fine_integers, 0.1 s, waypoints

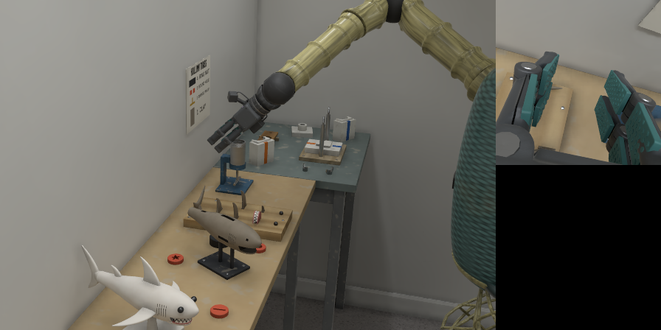R 847 -50 223, 70 9 -71, 14 -99 1, 51. Camera 117 1463 808, 36 -86 -37, -92 -40 3
84715,-5046,22332,-28622,-2094,-11739,5149

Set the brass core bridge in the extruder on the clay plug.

82758,2544,21985,-28108,-3647,-11524,5156
